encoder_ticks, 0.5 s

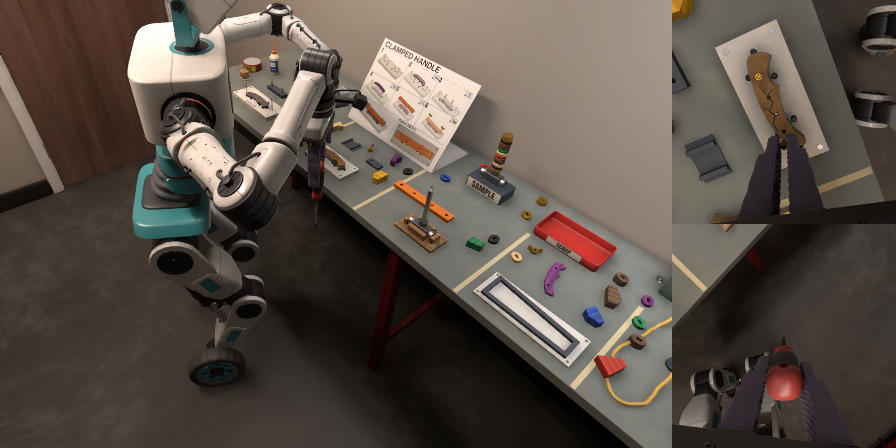R joints 116 71 -84 125 -64 110 -96, 315 -300 250, 0 0 -100, -42 -91 0, 33. L joints 89 33 -93 107 89 -87 -4, 424 110 69, 0 0 -100, -98 -22 0, 8. Torso joints 323. Base. Camera 155 -1097 889, 19 69 -70, 98 -21 5
3369,2861,1092,3475,1314,3296,954,33,3064,2422,993,3261,3056,1057,2006,8,323,0,0,2048

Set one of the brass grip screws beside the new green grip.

3369,2861,1093,3474,1315,3297,954,0,3088,2605,1000,3318,3079,1039,1880,6,322,0,0,2048
